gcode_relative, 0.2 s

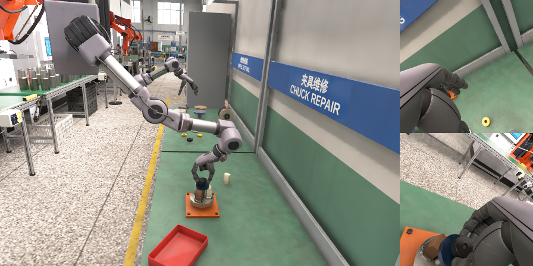R 457 -329 131, 0 0 -100, -80 60 0, 30, tips 16 24 124, 23 70 125, 5 68 125, -12 43 55, -28 40 51. L 592 425 351, 0 0 -100, -100 0 0, 96, tips 15 12 123, 26 -105 124, 5 -106 125, -16 -106 122, -40 -102 103. Base. Camera 124 -1228 685, 31 89 -34, 95 -31 4

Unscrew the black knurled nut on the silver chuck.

T1 G91 G1 X-0.5 Y0.0 Z-0.1 A0.2 B-0.2 C-10.8 S31.8
T1 M100 (thumb) -0.3 -1.8 0.2
T1 M100 (index) 0.1 2.6 0.3
T1 M100 (middle) 0.0 2.4 0.3
